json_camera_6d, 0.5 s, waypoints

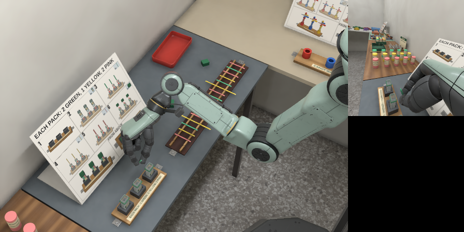R -110 137 1570, 3 92 39, -94 15 -30, 0, tips 19 46 148, 22 66 150, 8 53 82, -13 49 74. Base. Camera 1449, 1 -62 -78
{"arm": {"position": [-0.110, 0.137, 1.570], "rotation": [0.332, 0.358, -0.873, -0.943, 0.153, -0.296], "gripper": 0.000, "thumb": [0.019, 0.046, 0.148], "index": [0.022, 0.066, 0.150], "middle": [0.008, 0.053, 0.082], "ring": [-0.013, 0.049, 0.074]}, "base": [0.000, 0.000, 0.000]}

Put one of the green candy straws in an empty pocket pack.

{"arm": {"position": [-0.152, 0.167, 1.537], "rotation": [0.122, 0.109, -0.987, -0.985, 0.135, -0.107], "gripper": 0.000, "thumb": [0.020, 0.048, 0.148], "index": [0.022, 0.063, 0.149], "middle": [0.008, 0.053, 0.083], "ring": [-0.013, 0.049, 0.073]}, "base": [0.000, 0.000, 0.000]}
